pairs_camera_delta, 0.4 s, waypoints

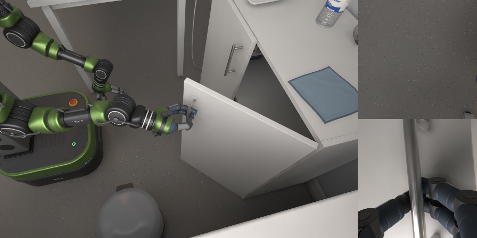R 46 -15 723, 81 -20 55, -47 -77 42, 0, tips 0 0 142, 12 2 145, -12 2 144. L -372 -113 1208, 21 43 88, -95 31 7, 126, tips 0 75 145, 12 -74 147, -12 -74 147. Camera 1304, 1 -49 -87

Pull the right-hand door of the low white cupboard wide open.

R: position x=-35 y=+91 z=-51 rotation rx=-0.3 ry=-0.8 rz=-1.7 thumb thumb_x=+0 thumb_y=+10 thumb_z=-6 index index_x=+0 index_y=-8 index_z=-4 middle middle_x=+0 middle_y=-8 middle_z=-4 | L: position x=+0 y=+0 z=+0
